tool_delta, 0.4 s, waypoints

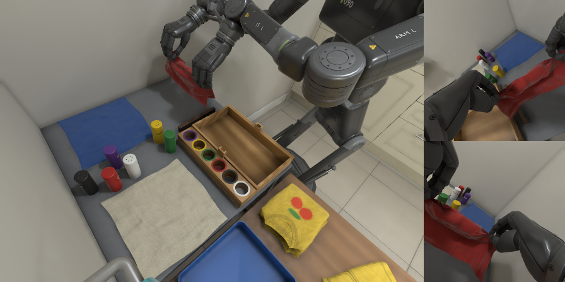R -104 429 712, -29 93 -24, -71 -38 -60, 0, tips 18 47 121, 21 60 126, 3 53 124, -13 50 122, -27 52 109. L 8 427 581, -1 100 4, 77 -2 64, 0, tips 17 -46 121, 18 -59 126, 4 -53 123, -13 -51 122, -27 -53 109. Base. Camera 608, 6 78 62, 100 -8 0

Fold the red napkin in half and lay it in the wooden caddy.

R538499496495500500500t502523487i499479491m501494497r500501500l500500500 L459503495494499500500t503479488i502520492m500505498r500500500l500499500 B500499500
